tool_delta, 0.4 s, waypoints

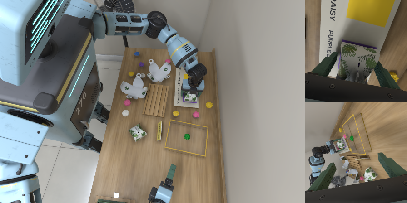R 43 748 61, 32 58 75, -22 82 -53, 100. L 192 900 521, 0 100 -1, 100 0 -10, 86. Base. Camera 1735, -3 88 47, 100 3 0

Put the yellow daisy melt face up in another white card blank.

R500500500 L500500496500500500500
